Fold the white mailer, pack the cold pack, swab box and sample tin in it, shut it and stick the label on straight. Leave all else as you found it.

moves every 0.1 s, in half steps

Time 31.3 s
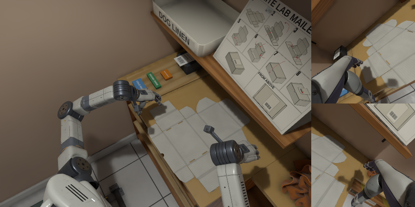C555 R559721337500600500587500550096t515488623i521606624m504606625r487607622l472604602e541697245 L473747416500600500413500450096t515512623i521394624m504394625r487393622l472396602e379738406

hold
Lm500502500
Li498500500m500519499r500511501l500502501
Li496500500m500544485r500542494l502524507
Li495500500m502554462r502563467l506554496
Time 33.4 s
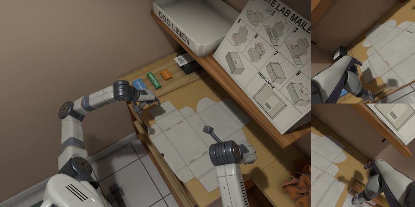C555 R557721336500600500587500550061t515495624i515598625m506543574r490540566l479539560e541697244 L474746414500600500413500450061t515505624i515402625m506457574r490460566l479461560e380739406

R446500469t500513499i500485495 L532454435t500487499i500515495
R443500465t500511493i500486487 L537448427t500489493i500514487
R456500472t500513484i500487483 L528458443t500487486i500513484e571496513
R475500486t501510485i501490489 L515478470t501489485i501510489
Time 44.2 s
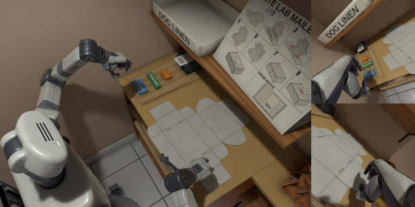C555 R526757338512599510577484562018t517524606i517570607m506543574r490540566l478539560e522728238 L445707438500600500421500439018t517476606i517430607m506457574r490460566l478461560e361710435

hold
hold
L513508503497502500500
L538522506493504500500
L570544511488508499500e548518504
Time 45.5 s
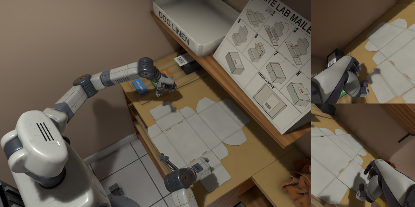C555 R526757338512599510577484562018t517524606i517570607m506543574r490540566l478539560e522728238 L496748434488599489411485458018t517476606i517430607m506457574r490460566l478461560e400721432

L558564477509510505500e551506483
R500500500 L530536488506506502500
hold
hold
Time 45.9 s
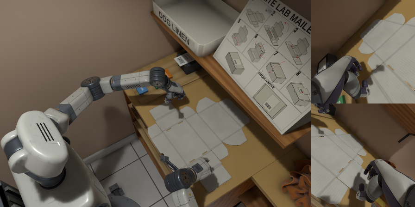C555 R526757338512599510577484562018t517524606i517570607m506543574r490540566l478539560e522728238 L504757432485599494409484461018t517476606i517430607m506457574r490460566l478461560e407722430

hold
R501530498 L500530497
R503560500 L501560496
R503576500 L499576494
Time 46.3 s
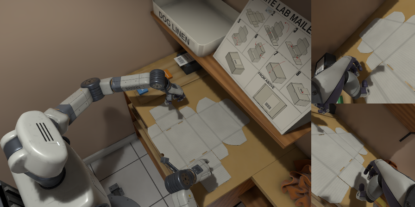C555 R526762338512599510577485562018t517524606i517570607m506543574r490540566l478539560e521730237 L504762431486599494409484461018t517476606i517430607m506457574r490460566l478461560e407724429

R502566501 L501566498
R500552500 L500552500
R500540500 L500540500
R500532500 L498534499
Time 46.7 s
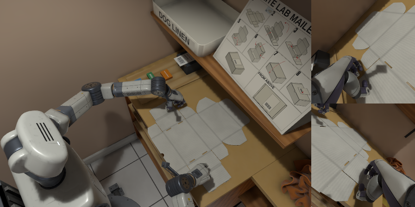C555 R527773338512599510577485562018t517524606i517570607m506543574r490540566l478539560e518734235 L504773431486599494409484461018t517476606i517430607m506457574r490460566l478461560e406728427

R500530500 L501530498
R500520500 L500520500
L500508500
hold
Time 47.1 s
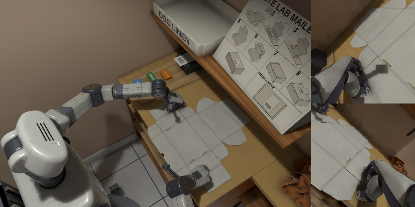C555 R527777338512599510577484562018t517524606i517570607m506543574r490540566l478539560e517736235 L504777431486599494409484461018t517476606i517430607m506457574r490460566l478461560e406730426

hold
R500504500 L500502500
R500506500 L500506500
R500506500
Li500500501
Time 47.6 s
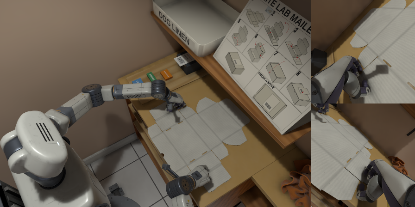C555 R527777338512599510577484562018t517524606i517570607m506543574r490540566l478539560e517736235 L504777431486599494409485461018t517476606i517430607m506457574r490460566l478461560e406730426

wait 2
R500506500
R500510500t501499501e502496501
hold
Rt501499502 Li499499501
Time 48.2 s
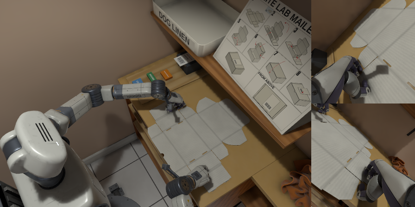C555 R527778338512599510577485562017t516525605i517570607m506543574r490540566l478539560e517735235 L504777431486599494409485461018t517476606i517430607m506457574r490460566l478461560e406730426

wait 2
R505506509t502498502 L499506494
R506502515 L500506487
R501502511t502498502 L497506485
R493502500500502500500t502499502 L495506486499502502500i500499501
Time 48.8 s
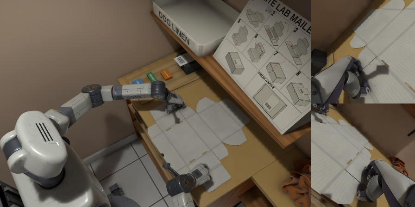C555 R527777339512599510577485563019t517523607i517570607m506543574r490540566l478539560e518736237 L504777429486599494409485461018t517476606i517430608m506457574r490460566l478461560e405731426

R484504488 L491506485
R481504483500504500500 L489506481500504503500
R481504483 L489506481i500501501
R484504485t501498501 L491506485
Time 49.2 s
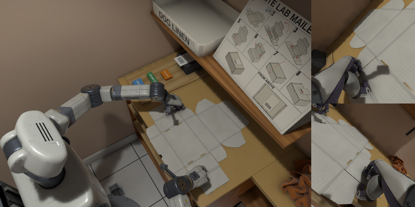C555 R524777337512599510578485561017t517524607i517570607m506543574r490540566l478539560e517736235 L502777427486599495409485462019t517476606i517428608m506457574r490460566l478461560e404731426

R489504491t501497501 L493506490499502502500i500502501
hold
Li500502500
hold
hold
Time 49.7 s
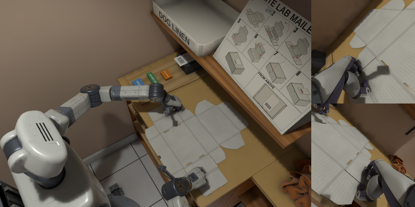C555 R523777336512599510578485561018t517524607i517570607m506543574r490540566l478539560e516736234 L502777426486599494408485463019t517477606i517429608m506457574r490460566l478461560e403731426

R505486494501486498500t501498500 L493488502498514499500i500502500
R511470489501472498500 L487470507498528493500
R518462486501464498500 L483462512496536489500
R518470486503462500500t499501499 L480470513496538489500i500499499e463480519
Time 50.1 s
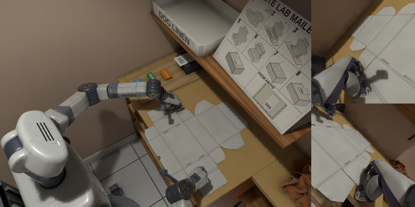C555 R524773334511599511568484572020t518522607i517570607m506543574r490540566l478539560e517729228 L500773427489599495403488477018t517476606i517431608m506457574r490460566l478461560e399729428

R523480487503462500500 L479482511496538489500
R524490488502462501500 L477490510497538490500
R526494490502462501500 L475494509496536489500
R526496490502462501500 L475498509496536489500
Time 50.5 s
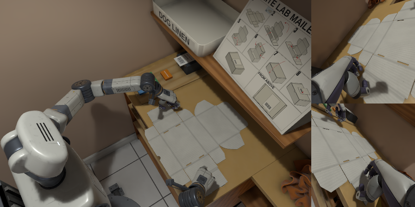C555 R529770332507599515548484586019t517523606i517570607m506543574r490540566l478539560e517720221 L496770429494600495400495502018t517476606i517430607m506457574r490460566l478461560e393727431

R526496490503462500500 L475498509496536489500
R523498490503462500500 L475498509497538490500
R523498490503462500500 L477498507497538490500
R526498490501464498500 L478498509496538489500
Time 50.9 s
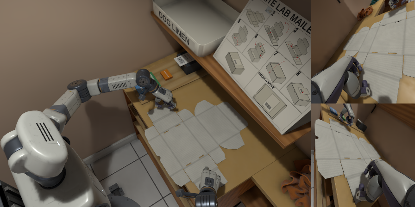C555 R533770330503598518525482595019t517523606i517570607m506543574r490540566l478539560e518713218 L491769430500600494404502526018t517476606i517430607m506457574r490460566l478461560e388728431

R526498490501464498500 L477498510496536489500
R526498490500462500500 L475498509496538489500
R525498491502462501500 L475498509497538490500
R523498493503462500500 L477500507497538490500
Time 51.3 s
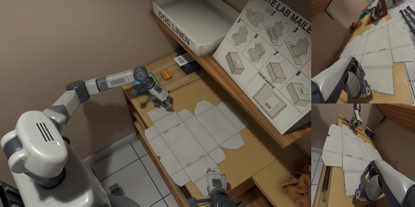C555 R538769328499598519501481598019t517523606i517570607m506543574r490540566l478539560e519711218 L487769432505599491413509549018t517476606i517430607m506457574r490460566l478461560e386728431

R523502493503460500500e509506517 L478502509497538490500
R520508493503460500500 L480508507496536489500
R518516496503462500500 L482518507496536489500
R512528497500462500500 L486530505497536490500
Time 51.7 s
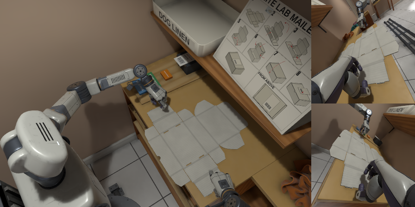C555 R542770327495598520476479595019t517523606i517570607m506543574r490540566l478539560e521713223 L483770433510599486429516568018t517476606i517430607m506457574r490460566l478461560e388730430

R508536499500464500500 L492536504496534492500
R504540501500470500500 L497540500498532493500
R503528500503482500500 L497530500498520496500
R500514500500492500500
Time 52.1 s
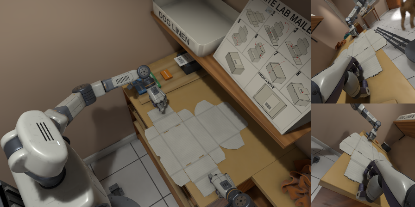C555 R543777327491598519458479588019t517523606i517570607m506543574r490540566l478539560e522719229 L482777433512598483445521581018t517476606i517430607m506457574r490460566l478461560e394732428

hold
L500504500500500500500
R500502500500500500500t500500501
R498502503 L501504496
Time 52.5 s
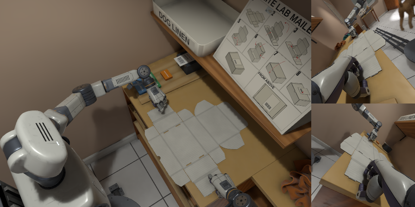C555 R543777327491598518457479588018t517523606i517570607m506543574r490540566l478539560e522719229 L482777433512598483446521581018t517476606i517430607m506457574r490460566l478461560e394732428

R495502509 L501504488500498500500
R495502514 L502504484
R494502511t500501500
R497502508 L502504494t501500501
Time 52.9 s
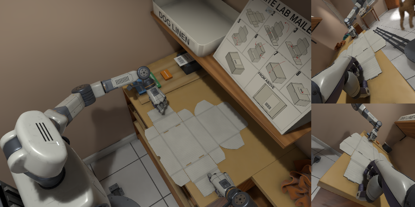C555 R542777328491598518457480588019t517523607i517570607m506543574r490540566l478539560e523719230 L482777432512598483445520581019t516477606i517430607m506457574r490460566l478461560e393732428

R495502506502498501500 L504502495
R495498506 L504500495
R495494506 L502496497
R497488508t500503499 L502490494
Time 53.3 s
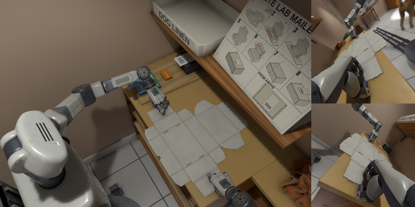C555 R542776328491598519456479588020t517522607i517570607m506543574r490540566l478539560e523719230 L482776431512598483445521581020t517478607i517430607m506457574r490460566l478461560e393732428

R497480508 L502482494t501498499
R494472508500500500500 L505474491t500497498
R491466511t500504498 L507468488t500496498e498486509
R489464517502500501500 L509464482t500495498
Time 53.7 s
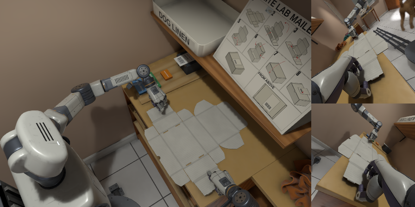C555 R542772329491598518456480588020t517522607i517570607m506543574r490540566l478539560e523717229 L482772431512598483445521581021t517479608i517430607m506457574r490460566l478461560e392731429

R489462521503500502500t500505498 L511462479496500499500
R485464526506500502500e507488508 L515464474t500494497
R482466529506500502500t500506498 L518468471494500498500t500493497
R480472533506500502500 L520472467495500496500
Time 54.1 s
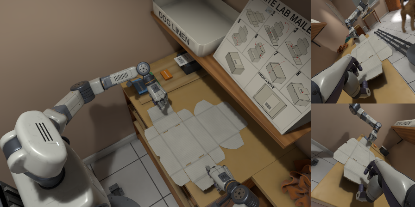C555 R540765332490597521457477587019t517523606i517570607m506543574r490540566l478539560e524715230 L484764428513597482445522581019t517478605i517430607m506457574r490460566l478461560e393728430

R480476535505500504500 L521478466495500496500t500494499
R482482534505498504500t501505500 L521484466494500498500
R483486532505498504500 L520488467494500498500t500496501
R484490528505500504500t501502501 L518492473494498498500t500498502
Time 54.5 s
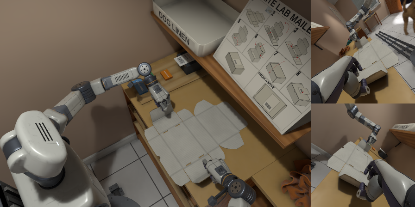C555 R536760338488597523457474586015t517527604i517570607m506543574r490540566l478539560e525716233 L487760422515596478446526580015t517473604i517430607m506457574r490460566l478461560e394729430

R486494525506500502500t501500502 L515496477495498496500t500500502
R490498520 L511498483t500502502
R493500512503500502500t501498502 Lt500503502
R505502494 L497502508t500503503
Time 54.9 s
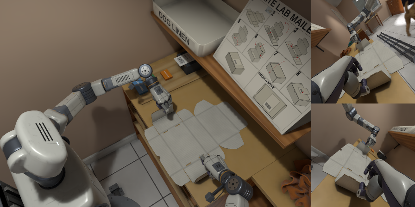C555 R534759342487596526457471586015t517527605i517570607m506543574r490540566l478539560e525717234 L489759418517596477446529579015t517473605i517430607m506457574r490460566l478461560e394730429

R519502469498500499500t501497502 L484504531500500503500t500503503
R513502447495502496500 L462504536505498504500
R486502433491506495500t500498501 L436504521508496506500t500503501
R451504442491508495500t499499500 L426504488508492506500t500501499
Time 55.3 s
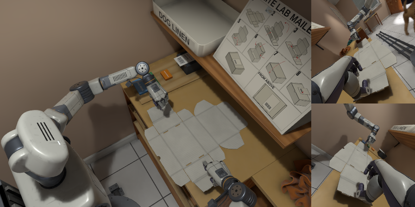C555 R536760333489597523458474587018t518524607i517570607m506543574r490540566l478539560e523714227 L483760423515597479445526579018t517476608i517430607m506457574r490460566l478461560e389729430

R423508466492508497500t499499499 L432510450508492506500e412494506
R413524499494508498500 L456524426505490504500
R420542522496510499500e498504499 L478540420503490502500
R437558532497508500500e505518516 L495558431499492502500
